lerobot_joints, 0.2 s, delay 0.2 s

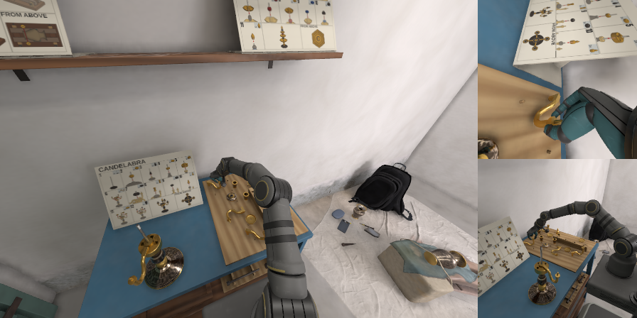R joints 24 57 36 66 -20 31 -49, 672 2 72, 17 -26 -95, 69 72 -8, 7, tips 13 23 104, 13 50 105, 5 37 60. Torso joints 460. Base. Camera 22 127 708, 76 -29 -59, -36 -93 0
{"j1.pos": 23.7, "j2.pos": 57.1, "j3.pos": 35.7, "j4.pos": 65.9, "j5.pos": -20.4, "j6.pos": 30.9, "j7.pos": -49.2, "grip.pos": 9, "thumb_x.pos": 12.9, "thumb_y.pos": 23.3, "thumb_z.pos": 103.8, "index_x.pos": 13.2, "index_y.pos": 49.7, "index_z.pos": 104.7, "middle_x.pos": 5.4, "middle_y.pos": 36.9, "middle_z.pos": 59.8, "t1.pos": 460.1, "forward.pos": 0.0, "left.pos": 0.0, "turn_left.pos": 0.0}

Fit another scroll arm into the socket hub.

{"j1.pos": 30.7, "j2.pos": 45.6, "j3.pos": 41.8, "j4.pos": 78.3, "j5.pos": -17.1, "j6.pos": 31.4, "j7.pos": -51.7, "grip.pos": 0, "thumb_x.pos": 14.7, "thumb_y.pos": 40.0, "thumb_z.pos": 99.0, "index_x.pos": 16.2, "index_y.pos": 33.8, "index_z.pos": 98.8, "middle_x.pos": 5.5, "middle_y.pos": 37.0, "middle_z.pos": 55.3, "t1.pos": 460.2, "forward.pos": 0.0, "left.pos": 0.0, "turn_left.pos": 0.0}
